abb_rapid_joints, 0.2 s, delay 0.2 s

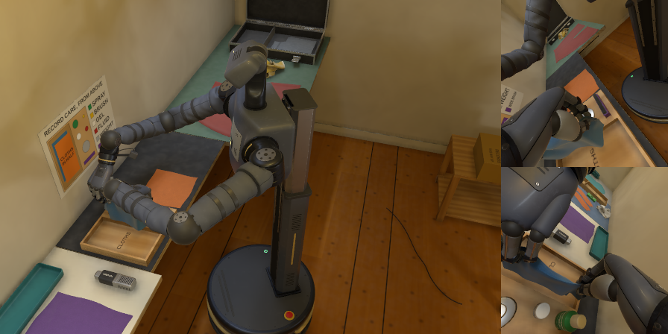R joints 57 22 -50 86 61 -73 -8, 597 -32 160, 0 1 -100, 57 82 1, 0, tips 15 41 126, 23 53 126, 4 53 127, -13 47 122, -28 49 109. L joints 83 32 -93 88 123 -71 -77, 468 52 158, -2 -4 -100, 57 82 -4, 0, tips 14 -45 121, 21 -57 125, 4 -57 124, -13 -53 122, -28 -55 109. Torso joints 719. Base. Camera 407 1260 1343, -20 -73 -65, -97 25 1
T_ROB_R: MoveAbsJ [56.5,21.8,-50.2,86.3,60.8,-73.0,-8.2], vmax, fine, tool0;
T_ROB_R: g_MoveTo 0.0;
T_ROB_R: Set_thumb [15.1,40.8,126.0];
T_ROB_R: Set_index [23.3,52.9,126.4];
T_ROB_R: Set_middle [4.5,53.1,126.7];
T_ROB_R: Set_ring [-12.6,47.1,121.9];
T_ROB_R: Set_little [-27.9,48.9,109.3];
T_ROB_L: MoveAbsJ [83.3,32.1,-92.7,88.2,123.1,-71.0,-77.1], vmax, fine, tool0;
T_ROB_L: g_MoveTo 0.0;
T_ROB_L: Set_thumb [14.1,-44.5,121.4];
T_ROB_L: Set_index [20.6,-56.6,124.8];
T_ROB_L: Set_middle [3.8,-56.7,123.8];
T_ROB_L: Set_ring [-12.6,-52.8,121.8];
T_ROB_L: Set_little [-28.1,-54.5,108.9];
Set_torso [719.1];
Set_base [0.0,0.0,0.0];

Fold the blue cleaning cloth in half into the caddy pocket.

T_ROB_R: MoveAbsJ [52.3,21.7,-51.5,84.3,58.4,-68.1,-10.0], vmax, fine, tool0;
T_ROB_R: Set_thumb [16.9,65.7,117.4];
T_ROB_R: Set_index [20.3,39.1,121.4];
T_ROB_R: Set_middle [4.3,46.3,123.4];
T_ROB_R: Set_ring [-12.6,47.3,121.8];
T_ROB_R: Set_little [-27.8,49.1,109.3];
T_ROB_L: MoveAbsJ [70.8,32.0,-87.5,75.9,134.9,-74.4,-95.2], vmax, fine, tool0;
T_ROB_L: Set_thumb [16.8,-52.0,118.5];
T_ROB_L: Set_index [20.1,-48.5,121.7];
T_ROB_L: Set_middle [4.0,-55.4,123.2];
T_ROB_L: Set_ring [-12.5,-53.5,121.8];
T_ROB_L: Set_little [-28.0,-54.5,108.9];
Set_torso [720.1];
Set_base [-0.2,0.0,0.0];
